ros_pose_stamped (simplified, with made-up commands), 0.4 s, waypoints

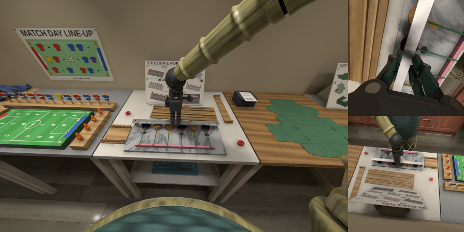R 593 14 77, 1 -1 -100, -100 0 -1, 26. Camera 134 3 502, 75 3 -66, 4 -100 0
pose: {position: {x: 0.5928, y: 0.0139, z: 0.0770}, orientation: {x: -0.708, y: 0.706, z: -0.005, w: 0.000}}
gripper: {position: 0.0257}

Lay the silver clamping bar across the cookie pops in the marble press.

pose: {position: {x: 0.5935, y: 0.0135, z: 0.0668}, orientation: {x: -0.708, y: 0.706, z: -0.005, w: 0.000}}
gripper: {position: 0.0159}
